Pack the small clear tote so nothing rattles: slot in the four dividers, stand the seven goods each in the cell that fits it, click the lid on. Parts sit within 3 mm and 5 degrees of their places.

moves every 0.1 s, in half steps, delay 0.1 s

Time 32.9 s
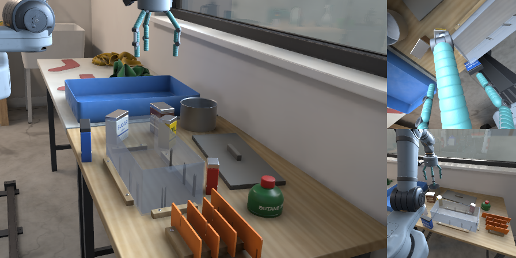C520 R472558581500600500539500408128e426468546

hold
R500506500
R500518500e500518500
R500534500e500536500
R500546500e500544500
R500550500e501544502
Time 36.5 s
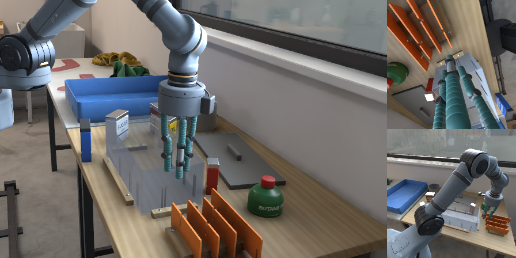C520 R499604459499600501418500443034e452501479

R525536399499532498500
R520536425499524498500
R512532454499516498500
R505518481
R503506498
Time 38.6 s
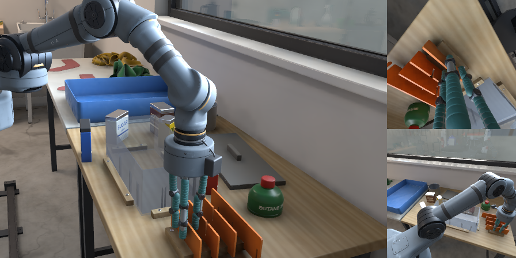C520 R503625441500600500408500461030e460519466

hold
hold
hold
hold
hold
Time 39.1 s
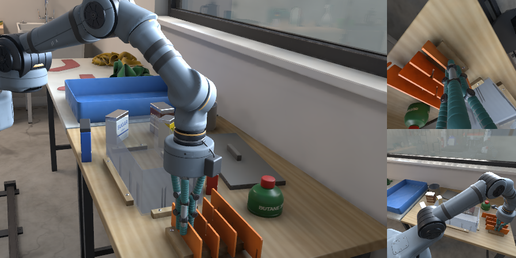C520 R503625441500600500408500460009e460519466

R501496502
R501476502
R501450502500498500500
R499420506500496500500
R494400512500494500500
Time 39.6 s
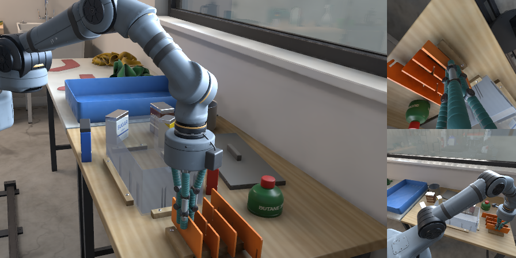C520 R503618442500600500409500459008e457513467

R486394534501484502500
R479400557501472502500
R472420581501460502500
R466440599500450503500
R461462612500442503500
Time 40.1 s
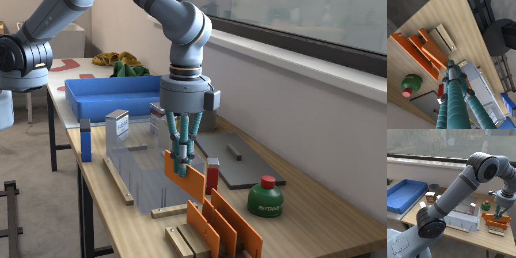C520 R498592456502600500421501438008e446495481

R458480618501440504500
R459494619501440504500
R461504618502440503500
R459508616501438502500
R458510615501440502500
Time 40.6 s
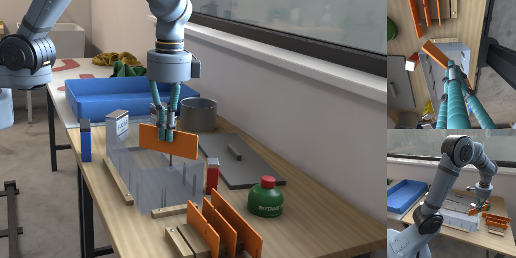C520 R489589484501600500461500408008e438486496

R459510616501440502500
R461508615501440502500
R462508609501444502500
R462508604501448502500
R471506582501458502500
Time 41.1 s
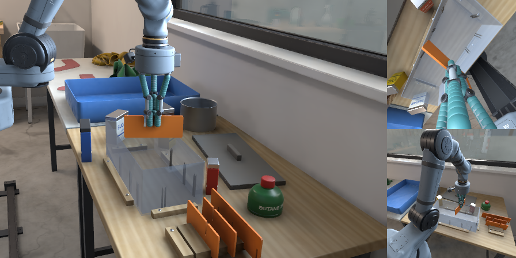C520 R477592518501600499522499402008e429482515

R480504559501470502500
R491502530503484500500
hold
hold
hold
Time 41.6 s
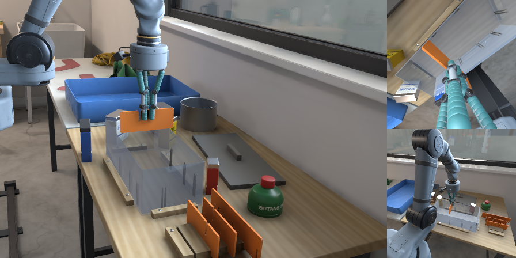C520 R473592529500600500540500409008e428482519

R500510497
R499522496498502501500
R499526496
R500528500500500500500
R500540500
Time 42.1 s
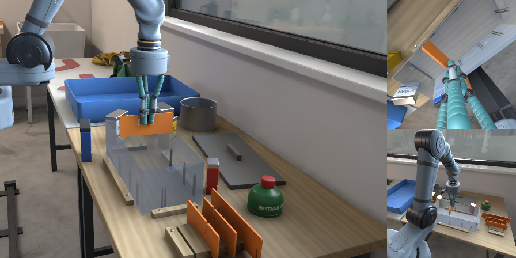C520 R473597528500600500539500408008e431484519

R500554500
R501556502
R500550500
R500536500
R498528501
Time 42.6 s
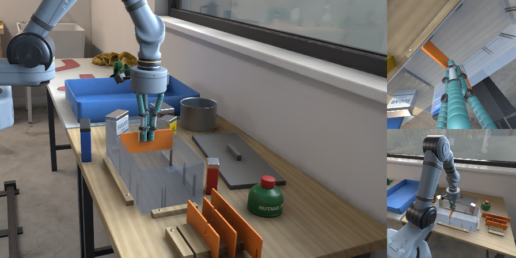C520 R473611529499600500540500408008e441489522

R500528500
R500532500
R500540500
R500546500
R500542500
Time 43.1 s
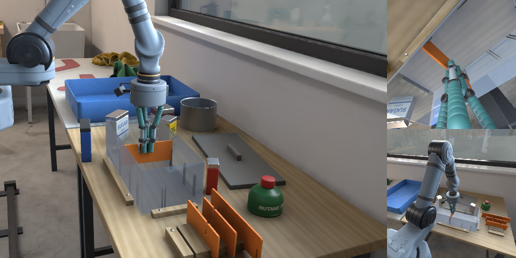C520 R473619529499600500540500408008e446493523

R500530500
R500516500
hold
hold
R500502500500500500525
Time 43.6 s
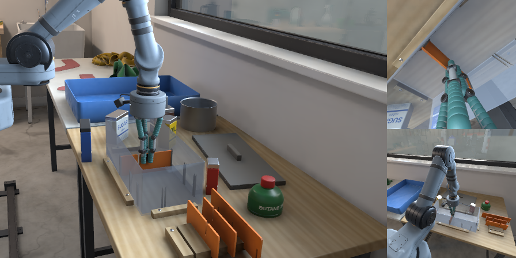C520 R473626529500600500540500408008e451498524

hold
hold
R500500500
hold
hold
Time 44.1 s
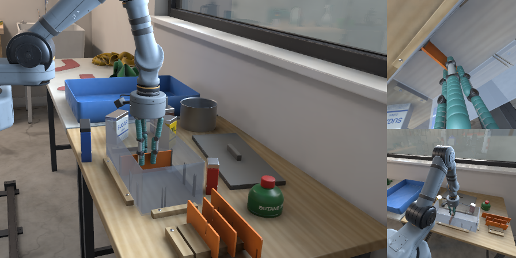C520 R473626529500600500540500408033e451498524

R500496500
R500482500
R500466500
R500452500
R500442500
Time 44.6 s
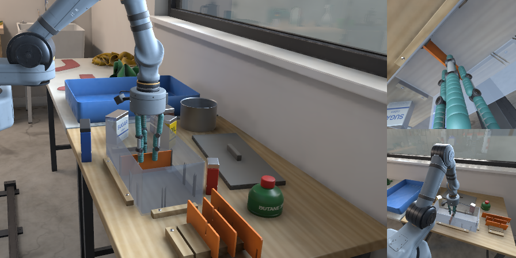C520 R473621529500600500540500408033e446493523

R500434500
R500430500
R500440500
R500456500
R500478500
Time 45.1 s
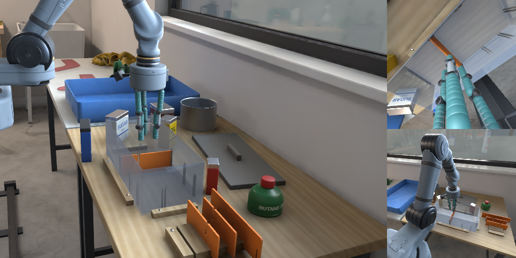C520 R473604529500600500540500408033e434485520

hold
hold
hold
hold
R509498480500496500500
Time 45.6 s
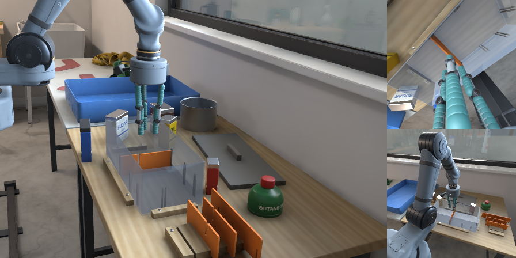C520 R473602529500600500540500408033e434485520

R522496457500492500500
R532496431500488500500
R541496414500484500500
R547496402500482500500
R548496396500482500500
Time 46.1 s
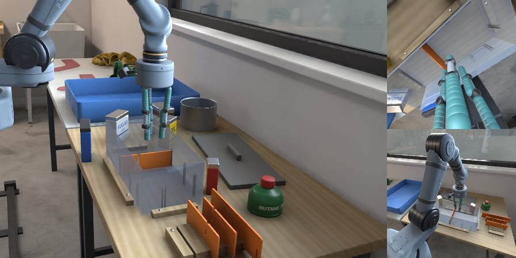C520 R480601515500600500548500412033e438486511

R548494393500480500500
R551494393500480500500
R552494395499482498500
R551496396500482497500
R549498395500480497500
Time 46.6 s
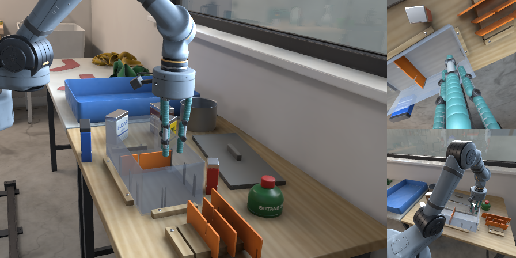C520 R495599483499600500564501423033e447494489

R550504392499480498500
R551512396499482498500
R550520399499482498500
R545534408499482498500
R538548422499486498500
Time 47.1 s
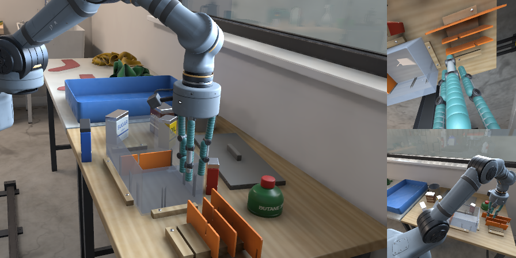C520 R507602455499600500577501436033e457510471

R526552452499492496500
R513544477499496496500
R505524493
hold
hold
